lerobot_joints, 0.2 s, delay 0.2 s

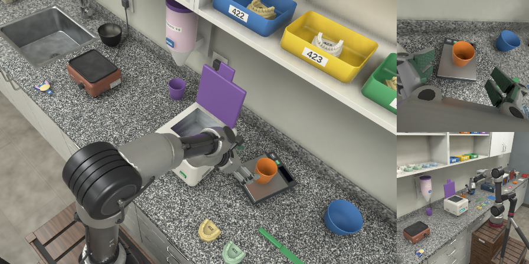R joints 4 2 122 115 -20 79, 784 -164 181, 67 -36 -65, -47 -88 0, 112. Camera 216 -355 1073, 49 36 -80, 68 -73 9
{"j1.pos": 4.0, "j2.pos": 2.5, "j3.pos": 121.7, "j4.pos": 115.5, "j5.pos": -20.3, "j6.pos": 79.2, "grip.pos": 100}

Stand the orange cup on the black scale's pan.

{"done": true}
